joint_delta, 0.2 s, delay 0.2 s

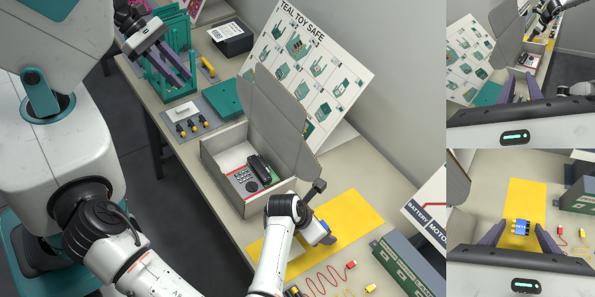R joints 50 66 -63 111 -134 63 51, 544 -330 800, 56 -1 -83, -2 -100 0, 81. L joints 32 54 -9 133 -89 78 -7, 409 133 1012, 36 -70 -61, -89 -46 0, 30. Torso joints 301. Base. Camera 57 -634 1770, 33 53 -78, 85 -52 1

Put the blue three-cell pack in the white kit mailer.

R500502501498503496493460 B500500500
